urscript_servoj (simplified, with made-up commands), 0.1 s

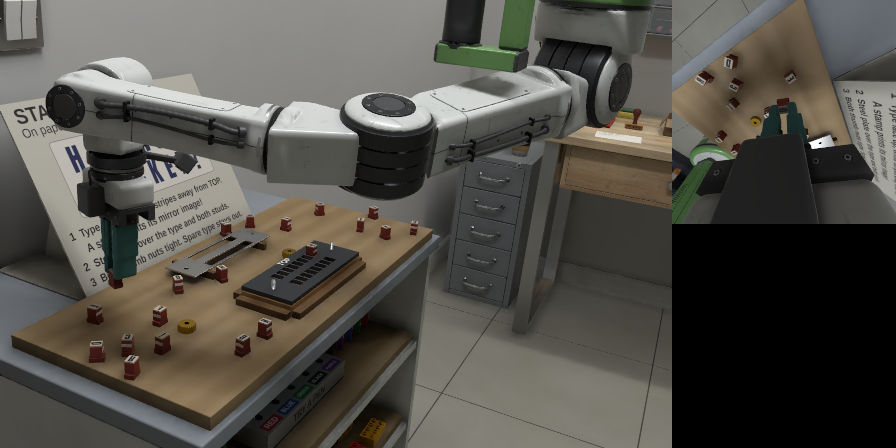R joints -74 82 80 61 -77 -94 -58, 792 399 99, 0 1 -100, 95 -31 0, 13. Torso joints 374. Base. Camera 184 1010 487, 42 -84 -35, -88 -47 7
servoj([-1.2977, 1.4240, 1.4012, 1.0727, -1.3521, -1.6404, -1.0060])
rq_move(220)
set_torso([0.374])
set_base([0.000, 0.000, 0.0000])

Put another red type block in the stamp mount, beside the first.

servoj([-1.3644, 1.4267, 1.4508, 1.2788, -1.4013, -1.6409, -0.6984])
rq_move(255)
set_base([0.000, 0.000, 0.0001])
